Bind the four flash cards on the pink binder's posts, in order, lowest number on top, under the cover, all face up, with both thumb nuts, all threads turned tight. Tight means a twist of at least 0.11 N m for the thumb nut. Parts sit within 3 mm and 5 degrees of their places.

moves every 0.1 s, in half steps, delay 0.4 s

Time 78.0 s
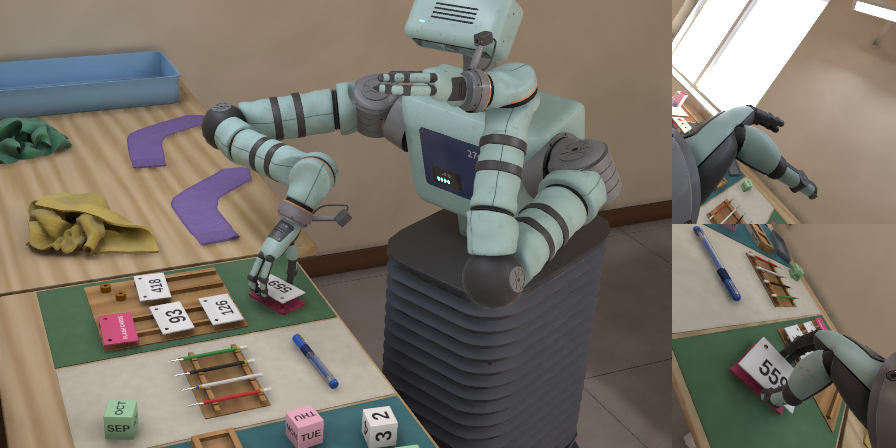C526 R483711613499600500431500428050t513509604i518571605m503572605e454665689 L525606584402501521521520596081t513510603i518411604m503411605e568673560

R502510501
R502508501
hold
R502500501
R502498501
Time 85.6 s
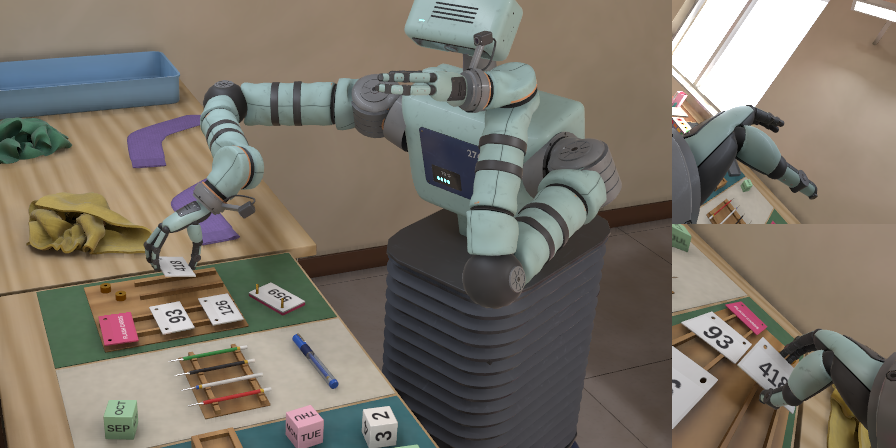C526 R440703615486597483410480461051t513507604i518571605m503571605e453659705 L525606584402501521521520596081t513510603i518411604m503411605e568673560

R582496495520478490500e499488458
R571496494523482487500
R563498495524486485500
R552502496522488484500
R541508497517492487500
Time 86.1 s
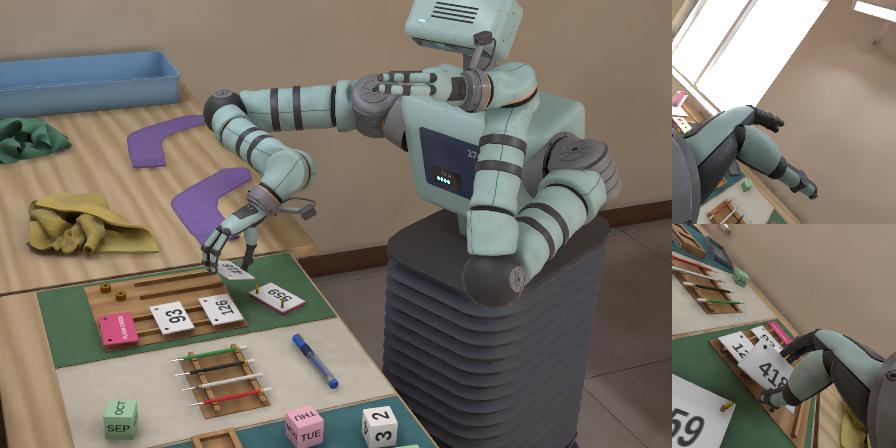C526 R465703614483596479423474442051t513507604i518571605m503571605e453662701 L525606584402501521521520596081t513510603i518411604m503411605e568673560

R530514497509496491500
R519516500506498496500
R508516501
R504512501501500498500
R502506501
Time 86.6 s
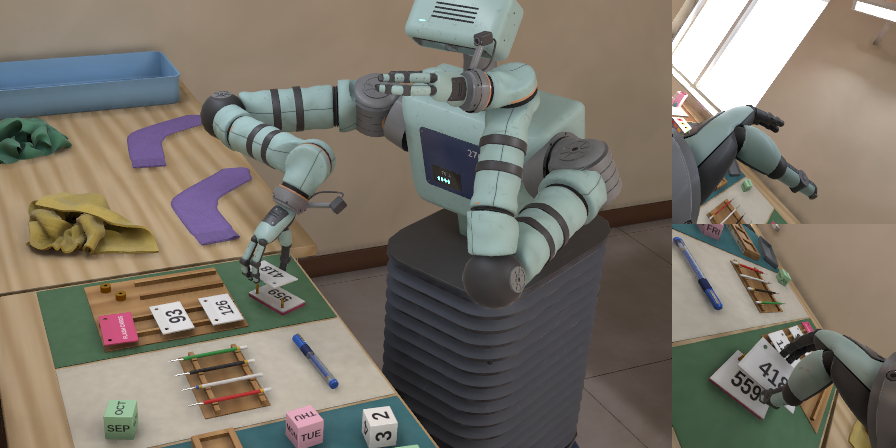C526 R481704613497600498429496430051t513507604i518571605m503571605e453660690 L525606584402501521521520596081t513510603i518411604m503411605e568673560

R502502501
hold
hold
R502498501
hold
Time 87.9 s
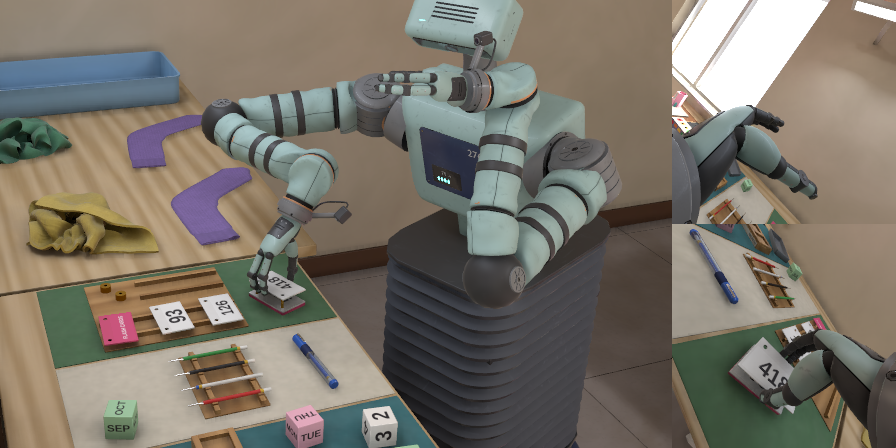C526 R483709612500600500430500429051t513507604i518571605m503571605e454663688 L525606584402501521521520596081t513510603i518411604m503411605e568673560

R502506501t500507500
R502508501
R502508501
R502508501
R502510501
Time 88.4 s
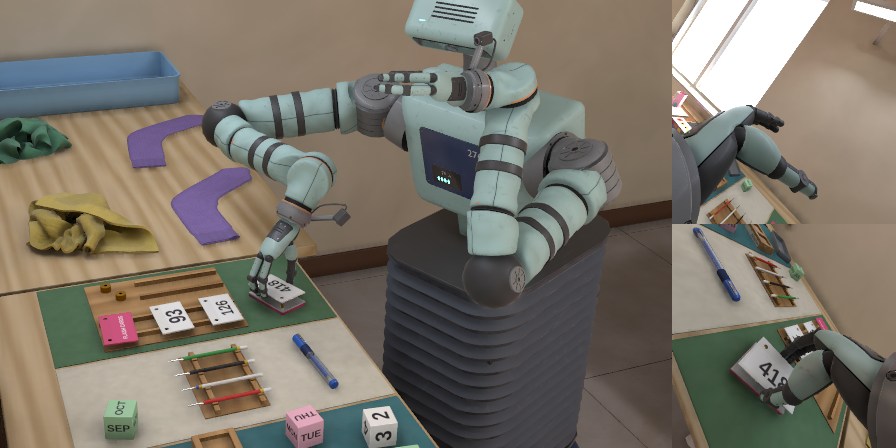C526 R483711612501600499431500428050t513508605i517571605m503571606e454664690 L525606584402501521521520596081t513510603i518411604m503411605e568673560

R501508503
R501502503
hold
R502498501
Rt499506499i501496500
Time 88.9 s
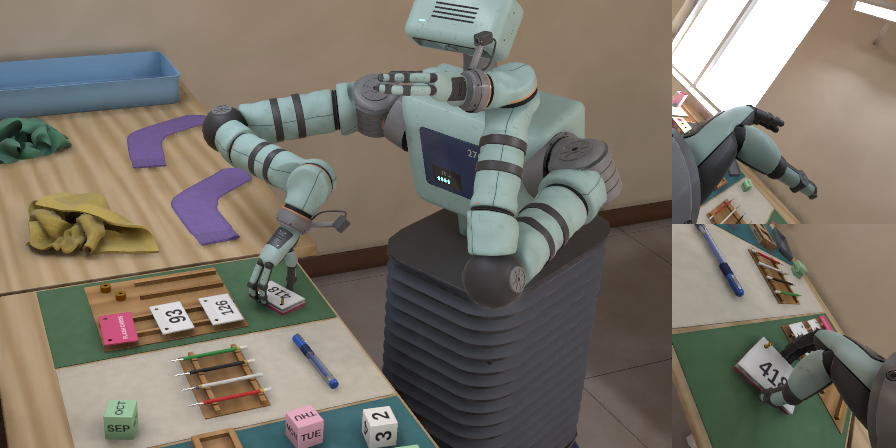C526 R483714612501600499431500428050t513508605i517571605m503571606e454667690 L525606584402501521521520596081t513510603i518411604m503411605e568673560

hold
hold
Rt500503500i500498500m500499500
Rt500500501i499500500m500499500
Rt500499500i499501500m500501500
Rt500499500i500502500m500502500
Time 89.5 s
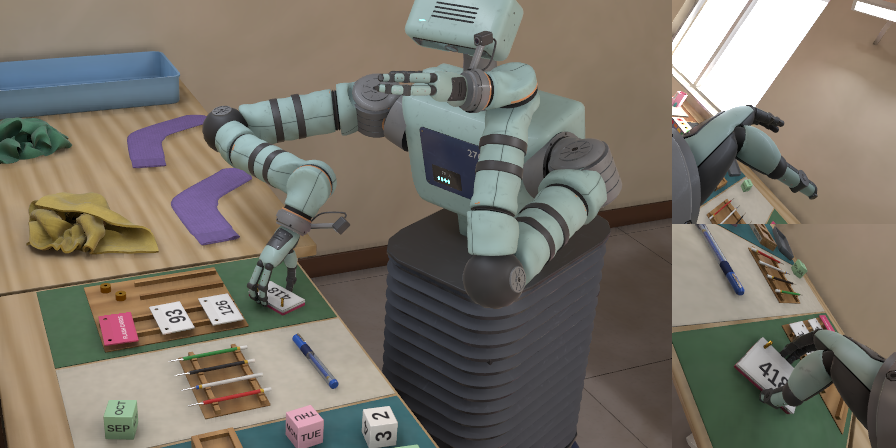C526 R483714612501600499431500428050t513508604i518571605m503571606e454667690 L525606584402501521521520596081t513510603i518411604m503411605e568673560

Rt500498500i500503500m500503500
Rt500497500i500503500m500503500
Ri500503500m500503500
Rt500498500
R502492501
R502480501
R498468499497502501500
R493460496495506503500
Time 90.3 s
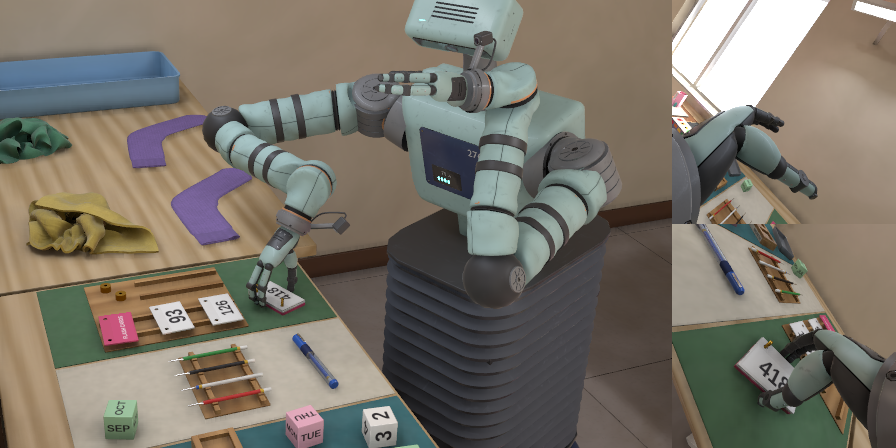C526 R483715613501600499431500428059t513504605i518575605m503575606e454667690 L525606584402501521521520596081t513510603i518411604m503411605e568673560

R481460487492512504500
R465470478490520505500
R453482470490526505500
R448492466495530503500
R446496465500530500500
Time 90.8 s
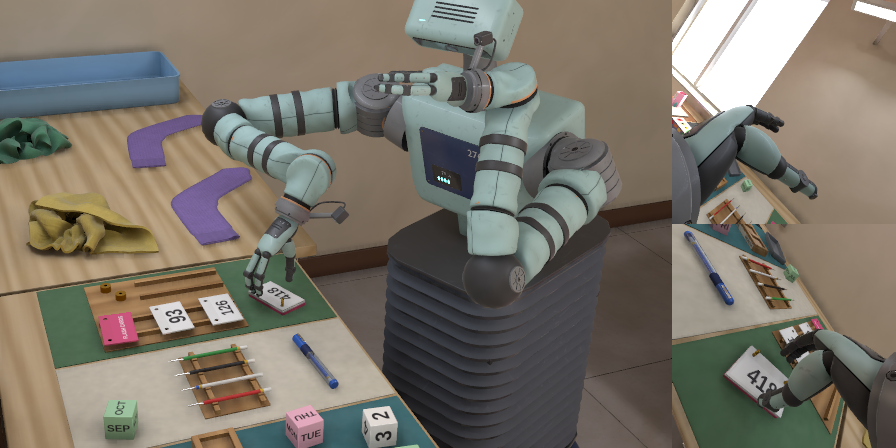C526 R481708611499600497428497430060t513503605i518576605m503576606e454664690 L525606584402501521521520596081t513510603i518411604m503411605e568673560

R452496467505528497500
R460498474508522494500
R469502479508514496500
R478506484505508497500
R486508491503504499500
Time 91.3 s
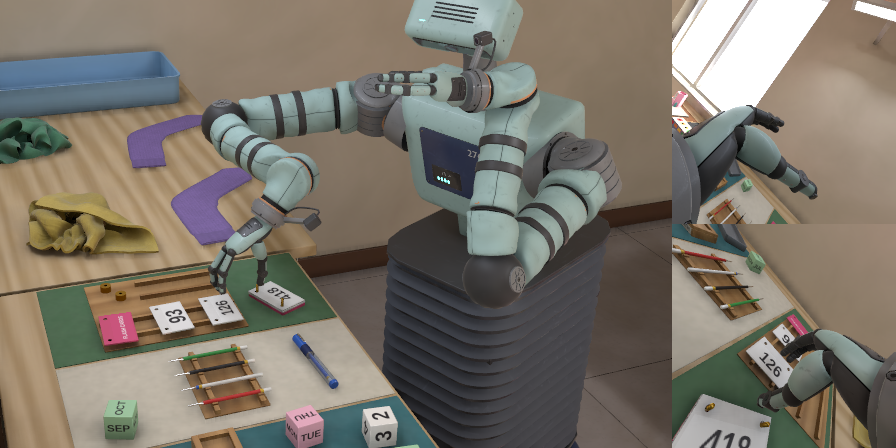C526 R467705603497600494413494451060t513503605i518576605m503576606e454662685 L525606584402501521521520596081t513510603i518411604m503411605e568673560

R495506496
R500504500
R502502501500500500500
hold
hold
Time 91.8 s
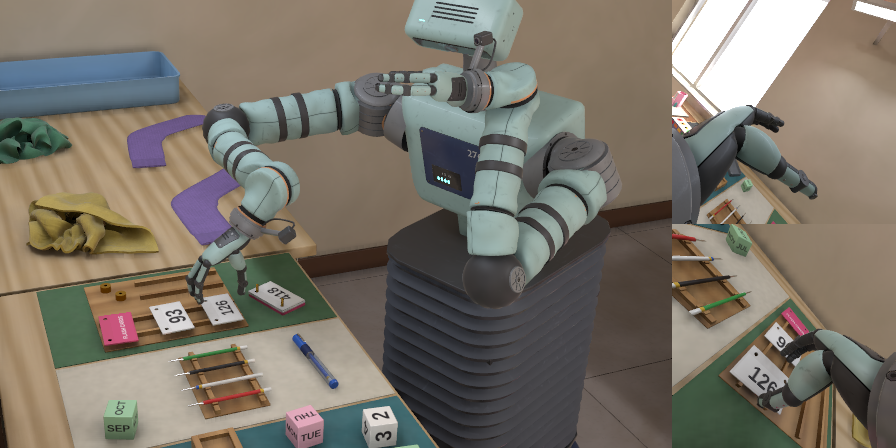C526 R460707598500600500408500460060t513503605i518576605m503576606e456662679 L525606584402501521521520596081t513510603i518411604m503411605e568673560

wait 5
R501508503
R503518503
R503518503
R501514503501500503500
R501510503
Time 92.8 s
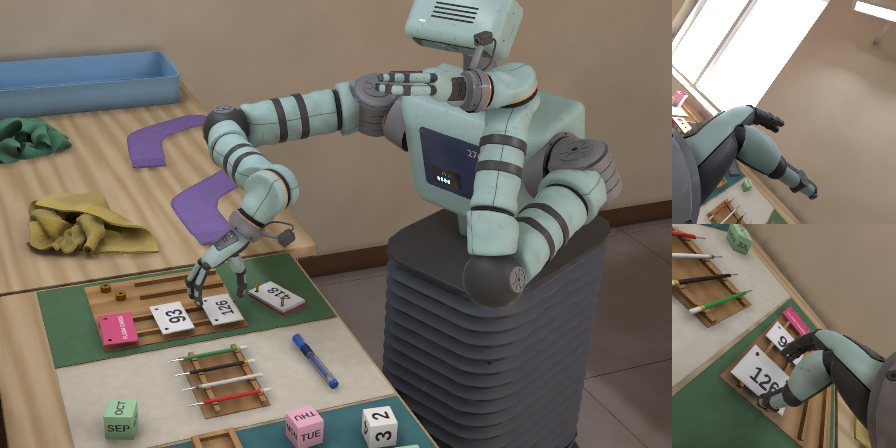C526 R460708598500600500408500460060t513503605i518576605m503576606e456663678 L525606584402501521521520596081t513510603i518411604m503411605e568673560

R502508501500500500500
hold
hold
hold
Rt500505500i500495500m500495500
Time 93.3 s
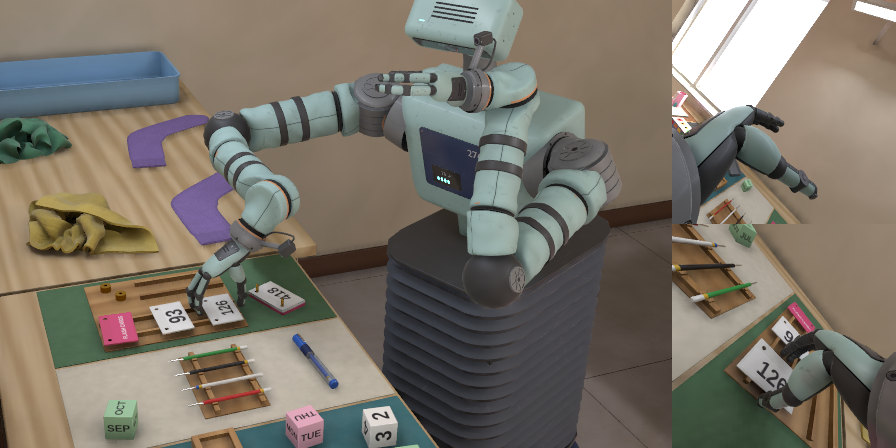C526 R460713598499600500408499460060t513503605i518576605m503576606e456665678 L525606584402501521521520596081t513510603i518411604m503411605e568673560

hold
Rt500505500i500495500m500495500
Rt500501500i500499500m500499500
Rt500503500i500499500
hold
R502492501t500504500i500498500m500499499
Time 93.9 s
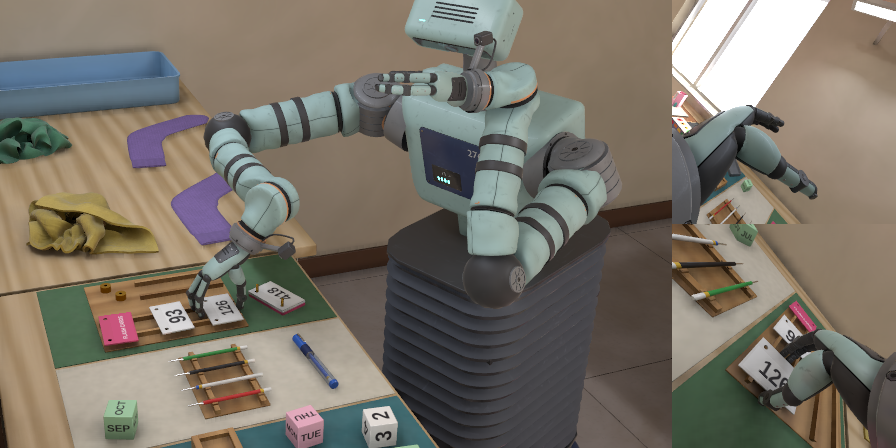C526 R460714598499600500408500460054t513506605i518572605m503572606e456666679 L525606584402501521521520596081t513510603i518411604m503411605e568673560

R502486501m500498499
R503476503497500501500i500497500
R508464507497498503500m500498500
R522462516494490504500
R540468526490482505500
R552478534492474506500
R561488537496468505500
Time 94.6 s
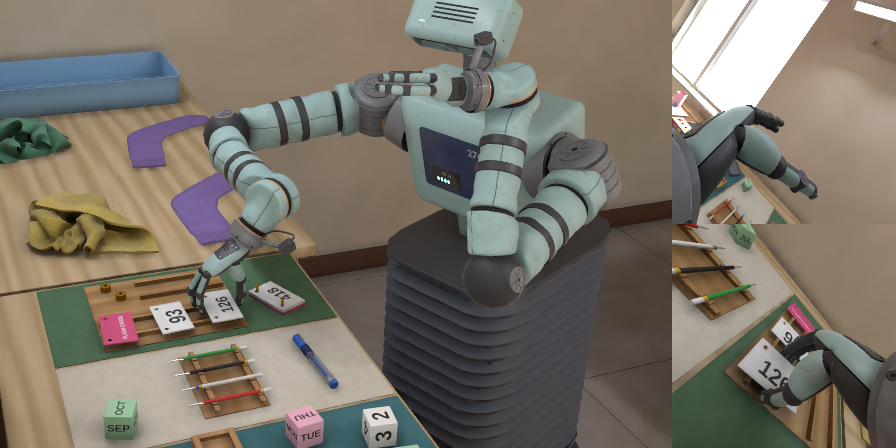C526 R460711598499600499408499460051t513507605i518571605m503571605e456665679 L525606584402501521521520596081t513510603i518411604m503411605e568673560

R561496537502468501500
R554500533508474496500
R546504526512480496500
R537506521512484496500
R527508515508490494500
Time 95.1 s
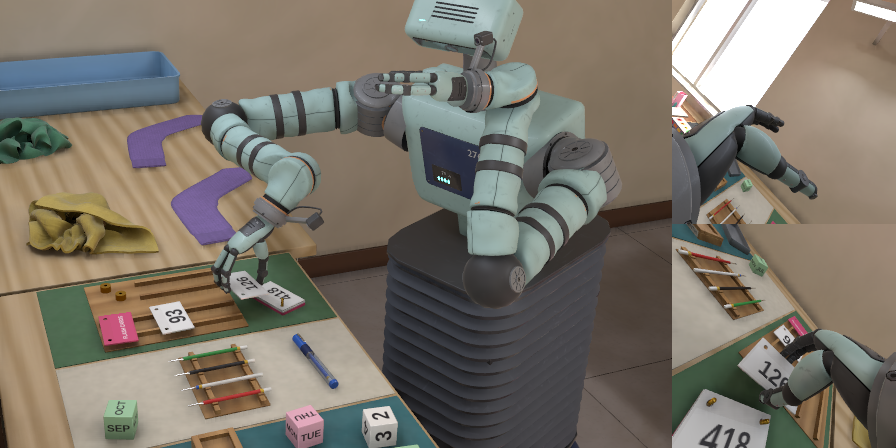C526 R471705605495600492418491444051t513507605i518571605m503571605e454662686 L525606584402501521521520596081t513510603i518411604m503411605e568673560

R516510509
R508510507
R503508503
hold
R502498501
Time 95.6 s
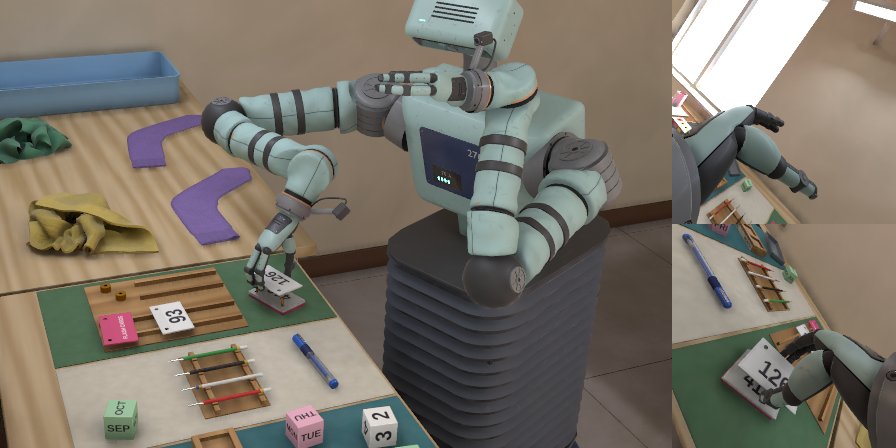C526 R482707612499600500429499429051t513507605i518571605m503571605e454662688 L525606584402501521521520596081t513510603i518411604m503411605e568673560

R502498501
hold
hold
hold
hold
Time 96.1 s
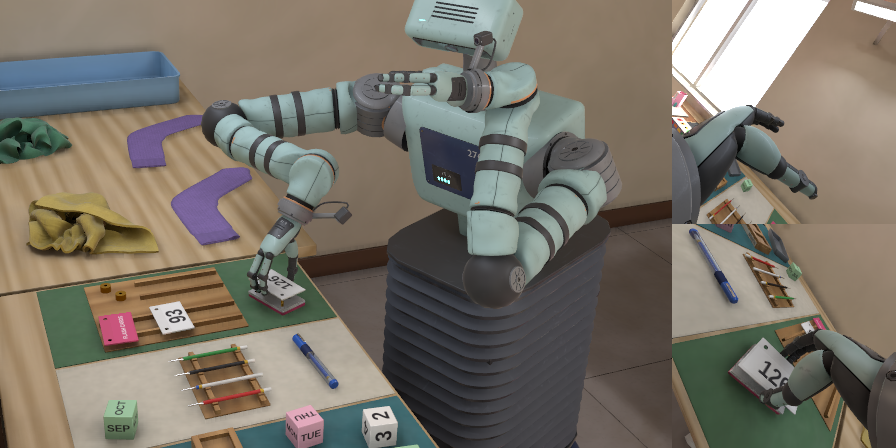C526 R483709612500600500429500429051t513507605i518571605m503571605e454664688 L525606584402501521521520596081t513510603i518411604m503411605e568673560

hold
R502498501498498499500
R502500501497498497500
R502502501
R502506501
R502506501
R502506501
R502506501
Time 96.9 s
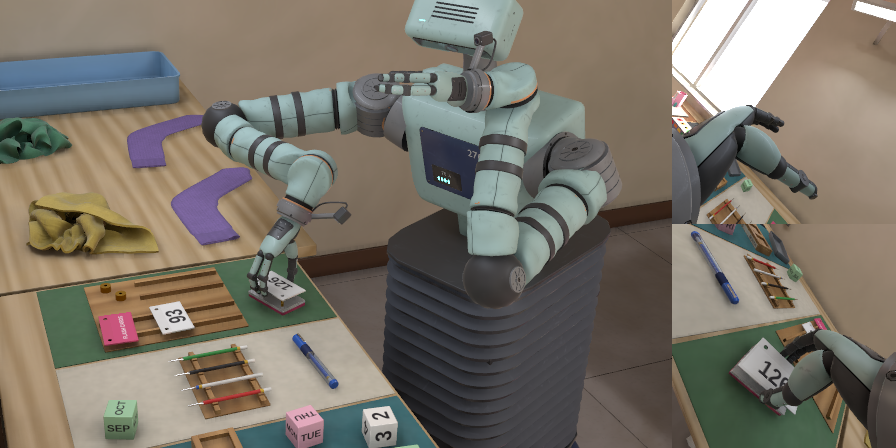C526 R483710612501600499430500429051t513507605i518571605m503571605e454664689 L525606584402501521521520596081t513510603i518411604m503411605e568673560

R502506501
R502506501
R502506501
R502506501
hold
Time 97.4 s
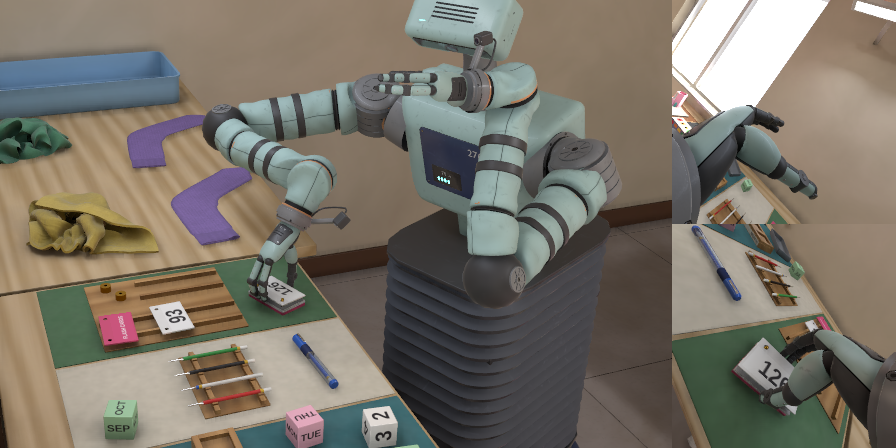C526 R483712612501600499430500429051t513507605i518571605m503571605e454666689 L525606584402501521521520596081t513510603i518411604m503411605e568673560

R502500501
hold
hold
Rt500503500i500499500m500499500
Rt500501500m500499500
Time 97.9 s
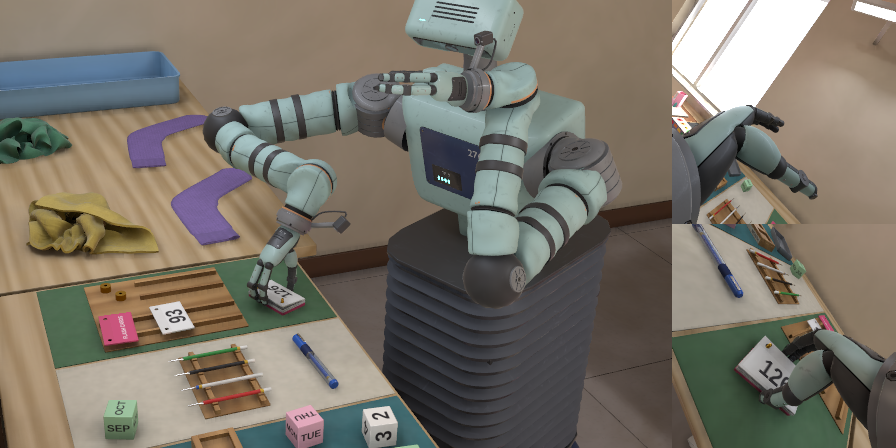C526 R483714612501600499430500429051t513507605i518570605m503570605e454667690 L526606584402501521521520596081t513510603i518411604m503411605e568673560

Rt500499500i500501500m500501500
Rt500499500i500502500m500502500
Rt500498500i500502500m500503500
Rt500497500i500503500m500503500
Rt500497500i500503500m500503500
Rt500498500i500503500m500503500
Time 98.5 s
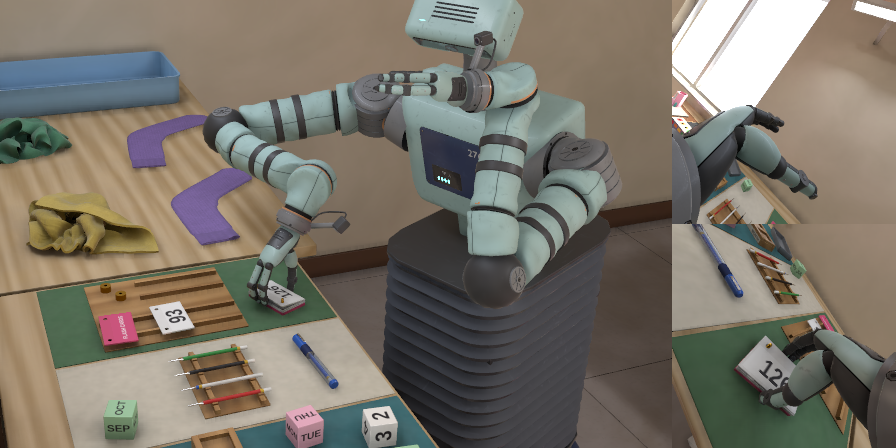C526 R483714612501600499430500429052t513506604i518571605m503571605e454668690 L525606584402501521521520596081t513510603i518411604m503411605e568673560

hold
R501486503
R501474503
R498464499497502501500
R491458495492504504500
R477460488486506510500
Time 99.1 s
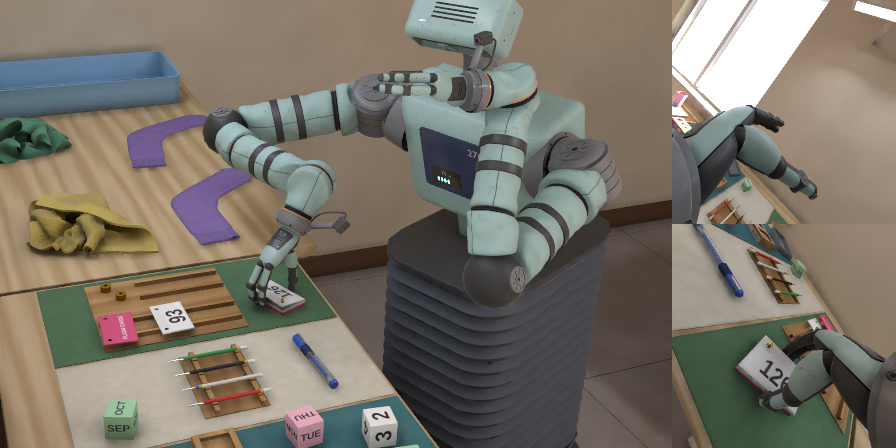C526 R483714612501600499430500429060t512503604i518575605m503576605e454668690 L525606584402501521521520596081t513510603i518411604m503411605e568673560

R460468480479510514500
R442482472477516513500
R428494463477520511500
R420498456485522506500e501510492
R414498455496524501500e504500476
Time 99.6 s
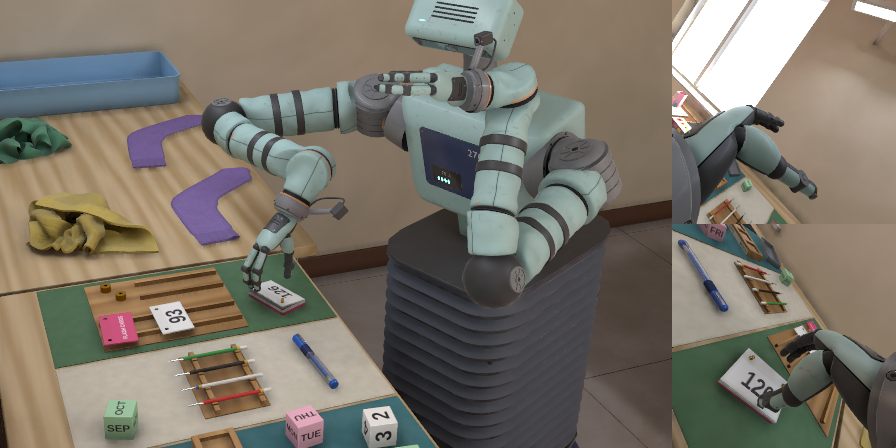C526 R480706610497600493428493431060t512503604i518575605m503576605e453663690 L526606584402501521521520596081t513510603i518411604m503411605e568673560

R416496455507524492500e506494462
R424494456515522486500
R437498462520516485500
R449500470519512487500
R465506480516508490500
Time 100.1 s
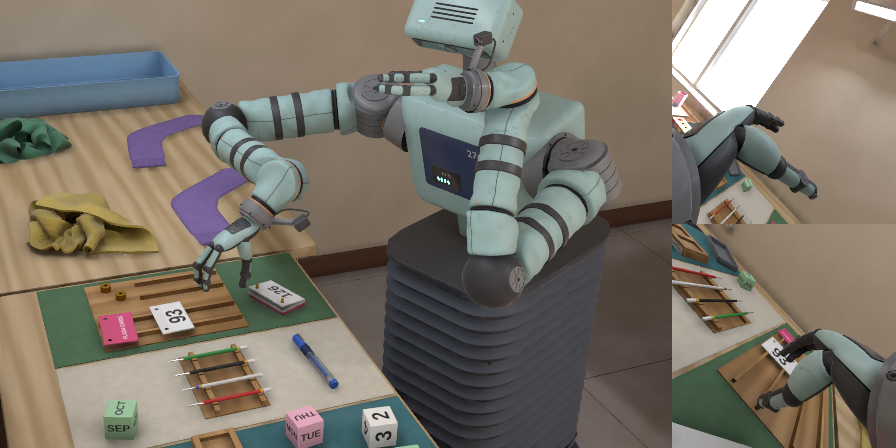C526 R459704600488597480418479447060t512503604i518575605m503576605e454665690 L525606584402501521521520596081t513510603i518411604m503411605e568673560

R475510485511504493500
R487512494505502497500
R496512499
R500510500
R502506501
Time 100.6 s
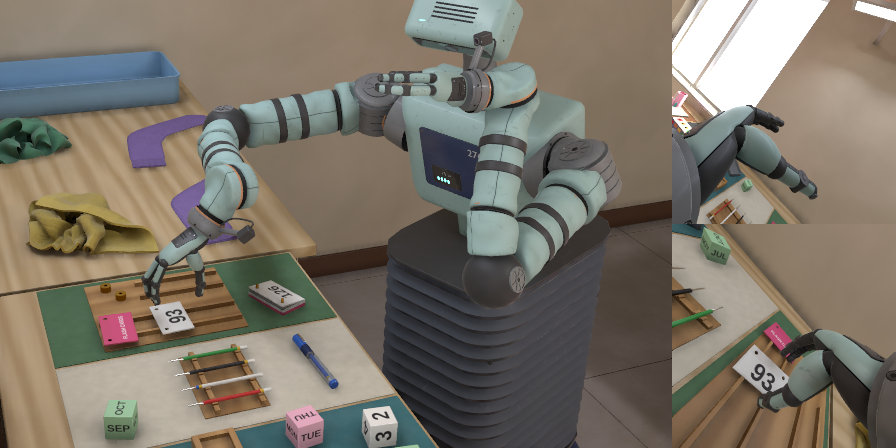C526 R443705591499600498409498458060t512503604i518575605m503576605e456663677 L525606584402501521521520596081t513510603i518411604m503411605e568673560

hold
hold
hold
hold
hold
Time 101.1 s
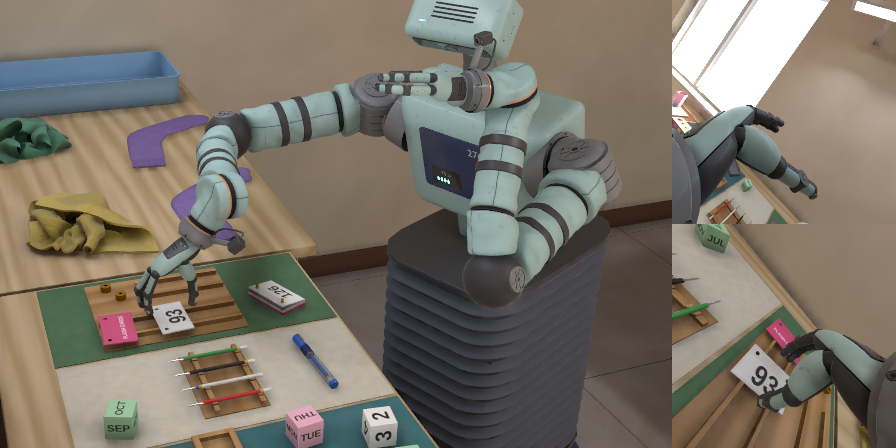C526 R440708590500600500409500459060t512503604i518575605m503576605e457664675 L525606584402501521521520596081t513510603i518411604m503411605e568673560

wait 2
R502506501
R502514501
R501516503
R501514503
R502510501
R502506501
R501502503
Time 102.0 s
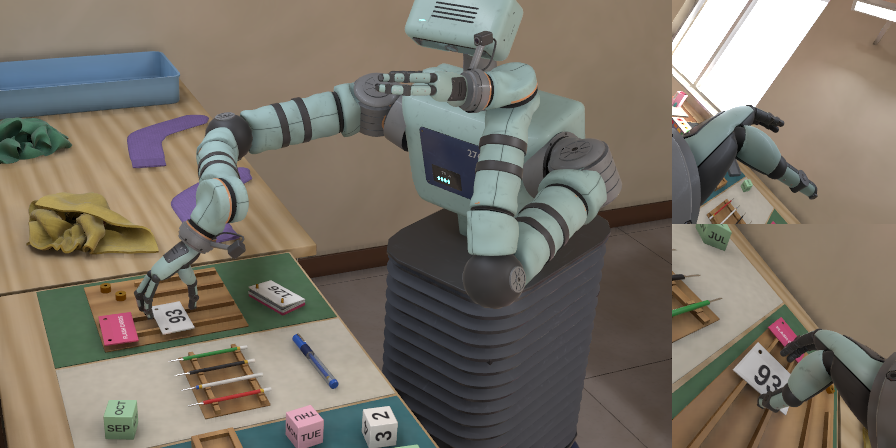C526 R440711590500600500409500459060t512503604i518575605m503576605e457665675 L525606584402501521521520596081t513510603i518411604m503411605e568673560

hold
hold
hold
Rt500505500i500495500m500495500
hold
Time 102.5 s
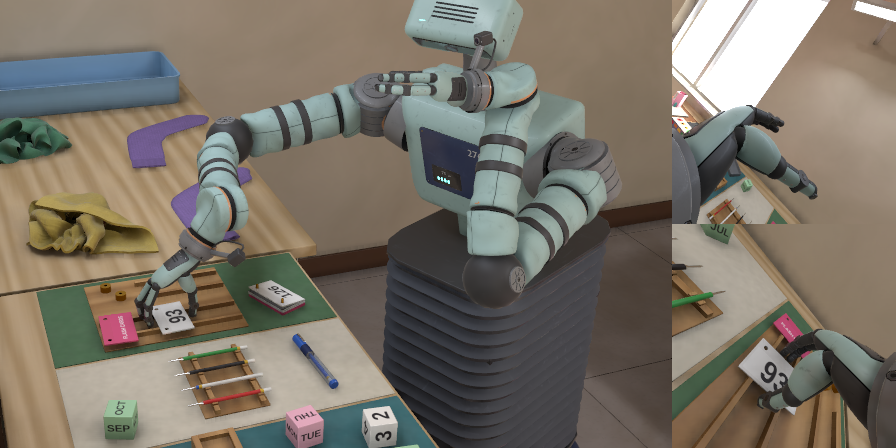C526 R440714590500600500409500459060t512503604i518575605m503576605e457667675 L525606584402501521521520596081t513510603i518411604m503411605e568673560

Rt500505500i500495500m500495500
Rt500501500i500499500m500499500
Rt500504500i500498500
hold
R502492501m500499500
R502486501i500497500m500498500
R503474503497498501500
R507462504
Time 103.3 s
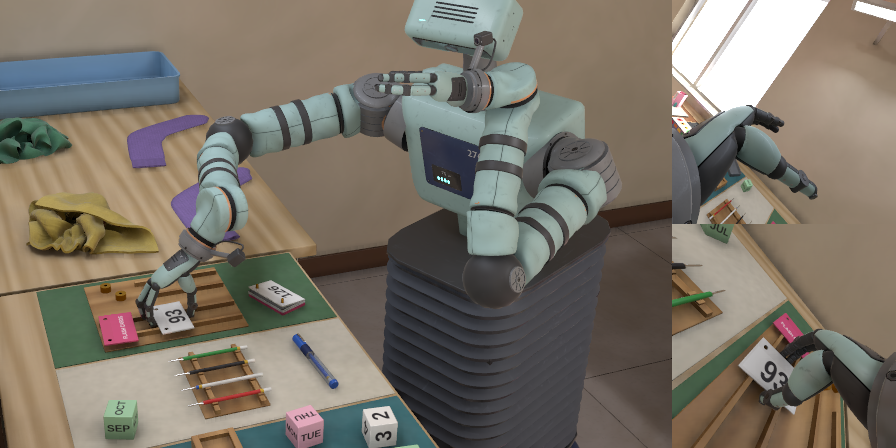C526 R440714590500600500409500459052t512506604i518571605m503572605e457667675 L525606584402501521521520596081t513510603i518411604m503411605e568673560

R520458511492496506500
R535460520484494511500
R553470530478488516500
R571484540477482518500
R584494547482480515500e491506546
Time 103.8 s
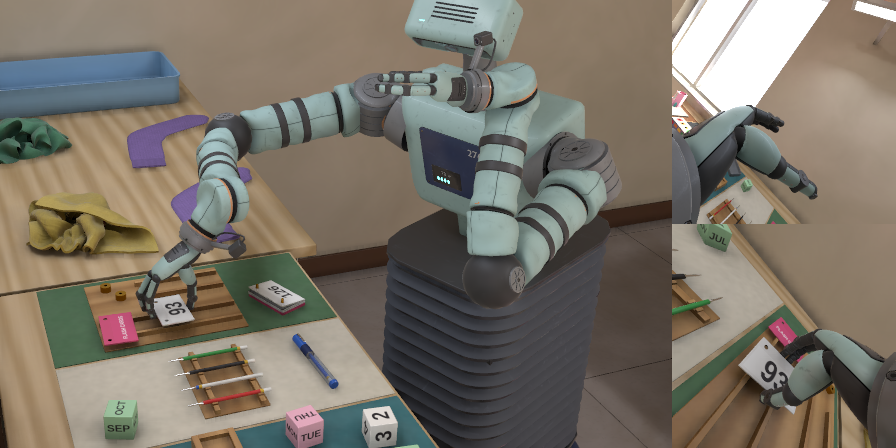C526 R441709590499600499409499458051t512507604i518571605m503571605e457665676 L525606584402501521521520596081t513510603i518411604m503411605e568673560

R591500549494476511500e493500534
R594500548508474503500
R589498544519476494500
R576498538525482487500
R561500531526486485500
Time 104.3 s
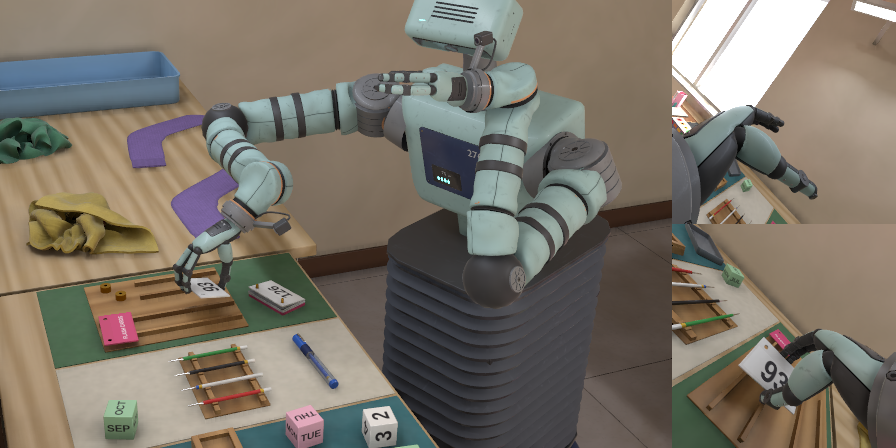C526 R456703598486597480417478449051t512507604i518571605m503571605e454665689 L525606584402501521521520596081t513510603i518411604m503411605e568673560

R547506522521490488500
R535512516516494490500
R523514512511496493500
R513516506
R506514502
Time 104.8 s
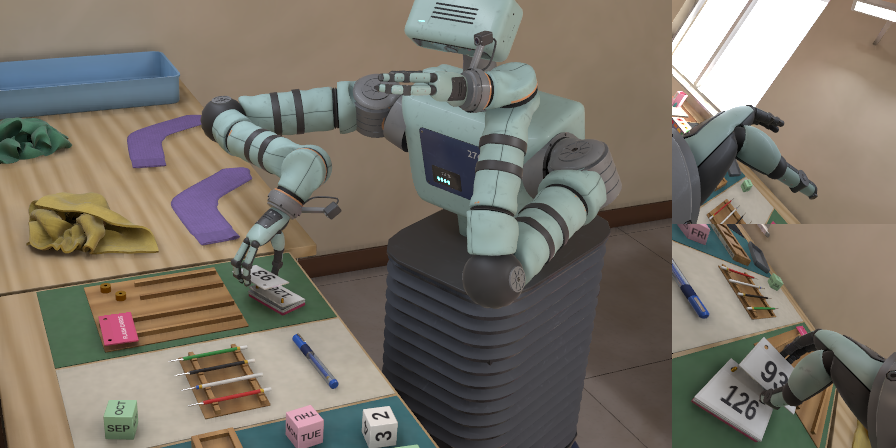C526 R478704610494600492428491431051t512507604i518571605m503571605e453662690 L525606584402501521521520596081t513510603i518411604m503411605e568673560

R502508501
R501504503
hold
hold
hold
